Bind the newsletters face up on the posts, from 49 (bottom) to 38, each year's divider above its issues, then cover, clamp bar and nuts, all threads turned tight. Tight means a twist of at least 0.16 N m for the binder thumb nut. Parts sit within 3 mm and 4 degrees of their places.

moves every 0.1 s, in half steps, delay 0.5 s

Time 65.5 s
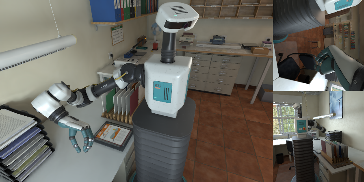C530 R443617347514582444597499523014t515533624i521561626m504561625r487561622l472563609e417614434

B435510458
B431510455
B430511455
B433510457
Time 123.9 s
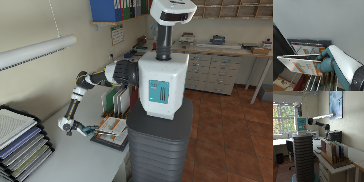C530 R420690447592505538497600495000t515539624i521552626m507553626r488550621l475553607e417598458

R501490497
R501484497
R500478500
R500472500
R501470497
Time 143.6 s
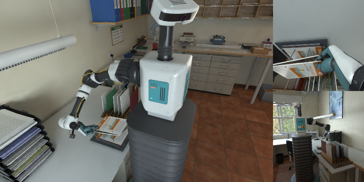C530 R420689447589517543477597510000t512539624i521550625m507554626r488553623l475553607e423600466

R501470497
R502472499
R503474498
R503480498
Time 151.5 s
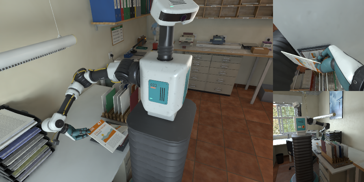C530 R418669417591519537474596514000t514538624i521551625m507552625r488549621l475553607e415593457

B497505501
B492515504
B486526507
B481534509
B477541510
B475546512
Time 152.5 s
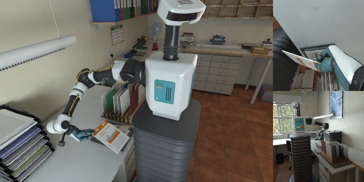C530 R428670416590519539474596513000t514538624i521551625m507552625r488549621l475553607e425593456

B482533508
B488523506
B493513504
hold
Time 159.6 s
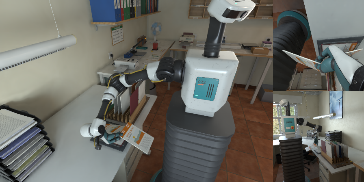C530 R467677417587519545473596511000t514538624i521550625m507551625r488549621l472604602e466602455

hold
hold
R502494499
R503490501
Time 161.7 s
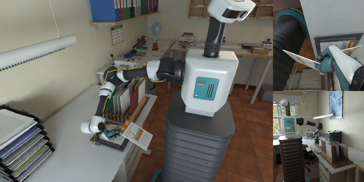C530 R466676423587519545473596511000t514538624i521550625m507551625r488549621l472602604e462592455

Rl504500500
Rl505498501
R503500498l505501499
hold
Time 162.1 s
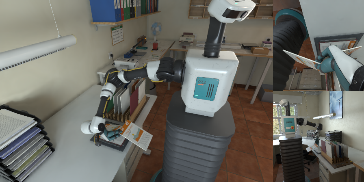C530 R466677423587520545472595512000t514538624i521550625m507551625r488549621l471600604e463594456

Rl499507497
hold
hold
R500498500
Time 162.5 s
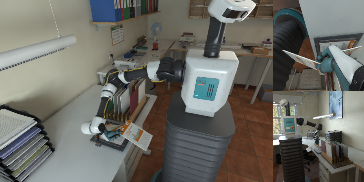C530 R466677423587520545472595512000t514538624i521550625m507551625r488549621l472598605e464595456

R501500502
R503504501
R503508501
R502512499
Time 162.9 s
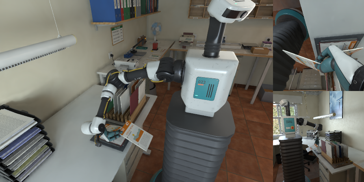C530 R466678423587519545473596512000t514538624i521550625m507551625r488549621l473603603e464596456

R502514499
R502514499
R504512500l502503498
R504508500
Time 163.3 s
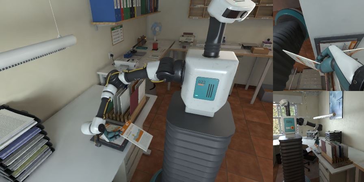C530 R466679423587519545473596511000t514538624i521550625m507551625r488549621l472604603e465597456

R504504500l504504498
R503502498l504502499
hold
R501498497l502503498
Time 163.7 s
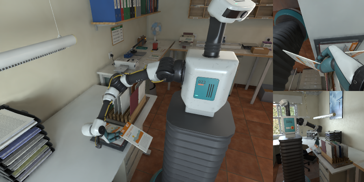C530 R466682423587520545473595512000t514538624i521550625m507551625r488549621l471602604e468604457

hold
hold
R501492497
R501486497
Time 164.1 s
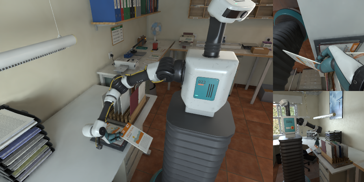C530 R466683424587519545473595512000t514538624i521550625m507551625r488549621l472602603e469606457

R498478497l499502499
R495470499l496501500
R487466501l497500500
R477468504l499500500
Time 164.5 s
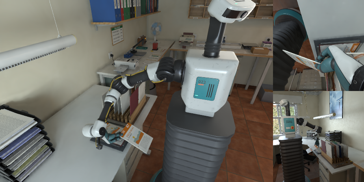C530 R466683424587519545473595512000t514538624i521550625m507551625r488549621l473602603e469606457

R466478509l501500500
R455488515500502500500
R452498521
R456504524
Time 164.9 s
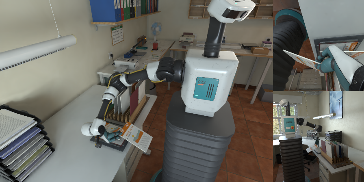C530 R465680423587519545473596511000t514538624i521550625m507551625r488549621l471605602e467602456

R466510520
R476514514
R487516510
R496518505
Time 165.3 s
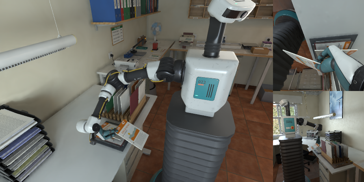C530 R458677425587520544473596511000t514538624i521550625m507551625r488549621l471605602e464597455

R501516502
R503516501
R504516500l501503498
R503516498l502507496
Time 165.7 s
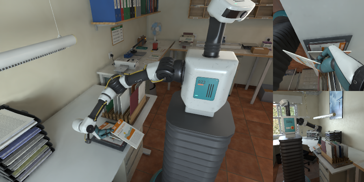C530 R451680429588519544473596511000t514538624i521550625m507551625r488549621l471605602e466603453

R506516499498500497500l503512492
R506516499l504512493
R504510500l503512492
R503502498l501499501
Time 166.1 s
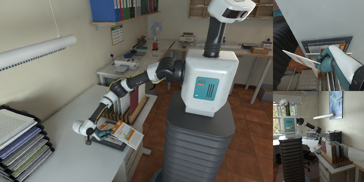C530 R450683430587520545472595512000t514538624i521550625m507551625r488549621l470600605e468609452

hold
R503496498
hold
hold
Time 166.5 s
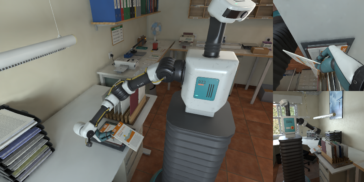C530 R450687430587519544473596512000t514538624i521550625m507551625r488549621l473609599e471614450

hold
Rl498491505
Rl496487507
Rl496487507
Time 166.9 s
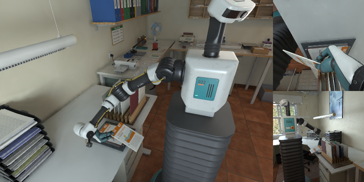C530 R450687430588519544473596511000t514538624i521550625m507551625r488549621l474607600e471615449

Rl497486505
Rl498486504
Rl498486503
Rl499486502
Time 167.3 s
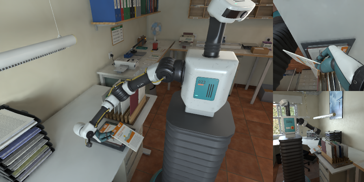C530 R450687430588519544473596511000t514538624i521550625m507551625r488549621l472602604e471615449

Rl500486501
Rl503487500
hold
hold
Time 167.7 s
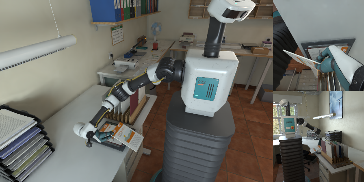C530 R450687430588519544473596511000t514538624i521550625m507551625r488549621l468583611e471615449

R503492501501500497500
R503486501500500496500
R502476499498500492500
R502466499496498489500
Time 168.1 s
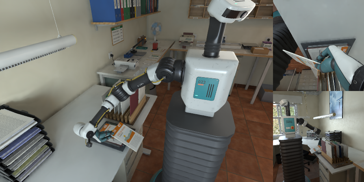C530 R450687430588519544473596511000t514538625i521550625m507551625r488549621l469566612e471615449

R499452498495496491500
R497438499496494493500
R505436509500494493500
R520444518505496488500
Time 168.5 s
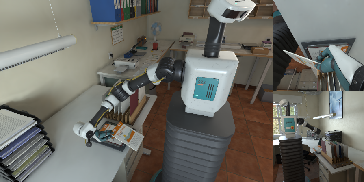C530 R450686430588518544475596511000t514538625i521550625m507551625r488549621l470564612e471614449

R532462530506502483500
R533476536507506480500
R528490535505508481500
R520494530503508485500
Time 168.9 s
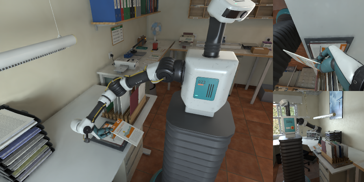C530 R450677430587514547480598507000t514538625i521550625m507551625r488549621l470564612e467607451

R512496516502506492500
hold
hold
hold
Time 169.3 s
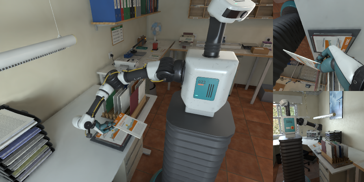C530 R455670436589503546491599511000t514538625i521550625m507551625r488549621l470564612e463596454

hold
hold
hold
hold
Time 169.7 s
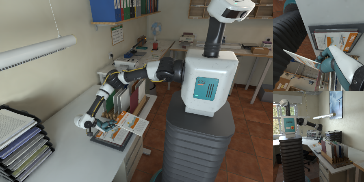C530 R457670439590498543496599512000t514538625i521550625m507551625r488549621l470564612e464596455

B502497502
B508488507
B516476514
B523464520
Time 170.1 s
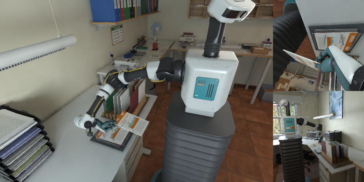C530 R457670439590498543496599513000t514538625i521550625m507551625r488549621l470564612e464596455

B530455525
B533451528
B533451529
B531454527
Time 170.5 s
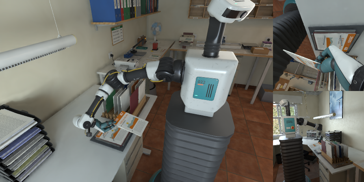C530 R454669437590499544496599512000t514538625i521550625m507551625r488549621l470564612e461596454

B525463522
B518473516
B510485509
hold
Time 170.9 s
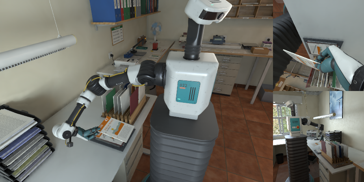C530 R428671421586498550496599512000t514538625i521550625m507551625r488549621l470564612e439598440

hold
R508492505
hold
R497498499
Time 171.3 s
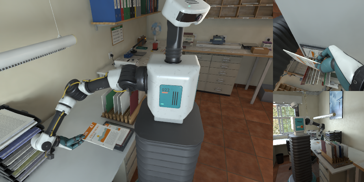C530 R411671407583497556495599512000t514538625i521550625m507551625r488549621l470564612e417595426

hold
hold
hold
hold
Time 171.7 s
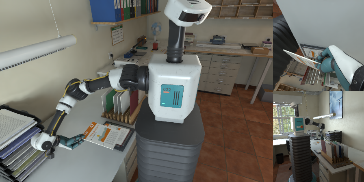C530 R412670408583498556494599512000t514538625i521550625m507551625r488549621l470564612e416595425

hold
R504496502
R504498511501502497500
R508502525501504497500
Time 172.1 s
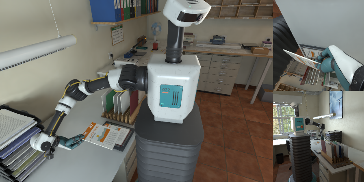C530 R411670408583498556495599512000t514538625i521550625m507551625r488549621l470564612e416596425

R515508549500506496500
R520512569500508496500
R525516590499510494500
R525518601499510494500
